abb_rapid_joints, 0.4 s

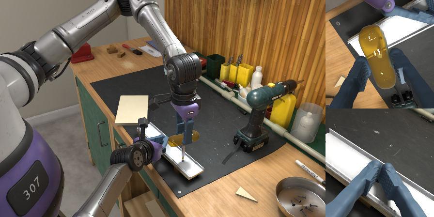R joints 53 -15 -88 72 -152 23 26, 381 351 906, 22 91 -36, 97 -23 1, 0. L joints -50 133 41 110 -71 65 -97, 462 290 991, 4 0 -100, -58 81 -3, 29. Torso joints 245. Camera 571 -353 1513, -22 81 -55, 97 26 0
T_ROB_R: MoveAbsJ [53.3,-14.9,-88.3,72.1,-152.2,22.8,26.3], vmax, fine, tool0;
T_ROB_R: g_MoveTo 0.0;
T_ROB_L: MoveAbsJ [-49.7,132.6,40.8,110.0,-71.3,64.5,-97.0], vmax, fine, tool0;
T_ROB_L: g_MoveTo 29.4;
Set_torso [244.8];

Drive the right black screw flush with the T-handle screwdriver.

T_ROB_R: MoveAbsJ [53.1,-15.2,-89.1,70.7,-151.4,22.7,26.2], vmax, fine, tool0;
T_ROB_L: MoveAbsJ [-46.4,137.1,35.2,109.4,-67.6,62.0,-44.9], vmax, fine, tool0;
T_ROB_L: g_MoveTo 0.5;
Set_torso [243.2];
